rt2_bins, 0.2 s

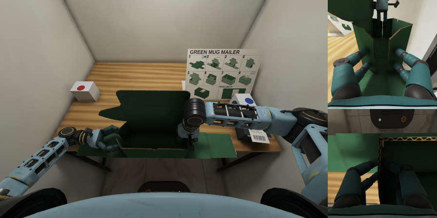R 336 -97 853, 0 0 -100, 1 100 0, 0, tips 18 -11 129, 19 1 128, -19 1 128, -19 -11 129. L 337 213 838, -1 -99 -14, -100 1 -1, 57, tips 19 35 131, 19 -39 131, -19 -35 131, -19 35 131. Base. Head 0 54. Camera 122 1 1386, 58 0 -81, 0 -100 0

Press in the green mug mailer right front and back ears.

0 128 128 128 128 128 128 255 128 128 128 128 128 128 128 128 128 128 128 128 128 115 128 128 128 128 164 128 125 128 128 131 128 128 131 128 128 125 128 128 128 128 128 128
